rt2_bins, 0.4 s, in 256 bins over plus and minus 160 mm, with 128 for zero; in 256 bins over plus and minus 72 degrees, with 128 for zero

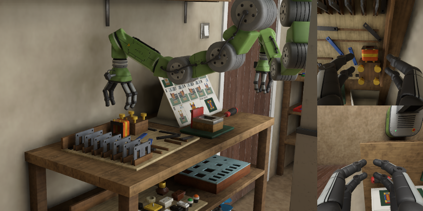R 325 -502 137, 0 0 -100, 1 100 0, 14, tips 18 -15 146, 18 15 146, -18 15 147, -18 -15 147. L 627 201 142, 0 0 -100, 100 6 0, 76, tips 18 46 147, 18 -46 146, -18 -46 146, -18 46 146. Base. Camera -511 1512 536, 57 -79 -22, -81 -59 2

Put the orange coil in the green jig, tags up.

0 128 128 128 128 128 128 226 128 128 128 128 128 128 128 128 128 128 128 128 127 126 120 128 128 128 99 128 128 128 128 128 128 128 128 128 128 128 128 128 128 128
